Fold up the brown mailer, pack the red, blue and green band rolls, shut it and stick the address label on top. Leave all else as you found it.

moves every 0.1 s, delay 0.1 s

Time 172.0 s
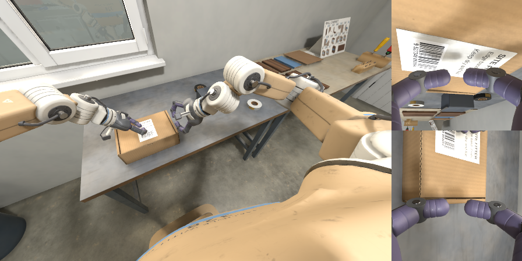C550 R485591343433567532467435568014t500485630i500515631e579555334 L446609345538582542427499568012t500515630i500486630e406531264 E473550

R554484525 L503517491
R541487518 L500513497
R522492509 L500509497
hold
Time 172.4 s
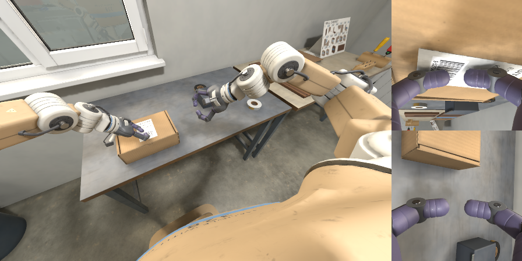C550 R504585352433567532466435568014t500485630i500515631e601550327 L447613343539582543427499568012t500515628i500486629e403532263 E473550

hold
Lt500500503
Li500499502
Lt500501504
Li500500503
Lt500502504
R500499499 Lt500502504
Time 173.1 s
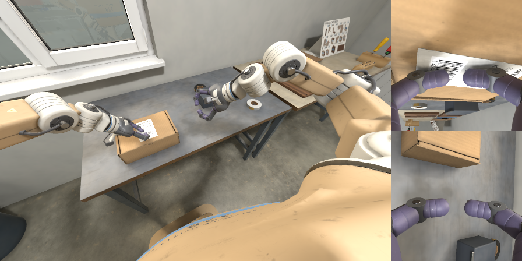C550 R504585353433568532466435568014t500485630i500515631e602550327 L447612343538582543427499568012t500514629i500485630e404532264 E473550

R500500499
Lt500502505
Li500499503
hold
L500505496
L497487493t500503504
